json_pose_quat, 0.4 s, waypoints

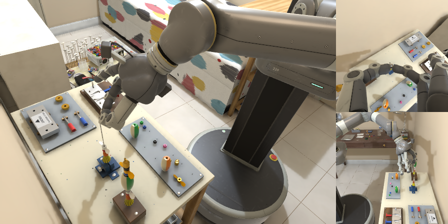R 639 -302 233, 40 -50 -77, -78 -62 0, 4, tips 0 -16 158, 30 101 173, 0 11 160, -30 102 173. Base. Camera 888 0 623, -62 -34 -71, -56 82 9
{"arm": {"position": [0.639, -0.302, 0.233], "rotation": [0.148, 0.846, -0.409, 0.309], "gripper": 0.004, "thumb": [0.000, -0.016, 0.158], "index": [0.030, 0.101, 0.173], "middle": [0.000, 0.011, 0.160], "ring": [-0.030, 0.102, 0.173]}, "base": [0.000, 0.000, 0.000]}

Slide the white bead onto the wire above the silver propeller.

{"arm": {"position": [0.650, -0.307, 0.227], "rotation": [0.144, 0.852, -0.410, 0.291], "gripper": 0.000, "thumb": [0.000, -0.013, 0.156], "middle": [0.000, 0.006, 0.158]}}
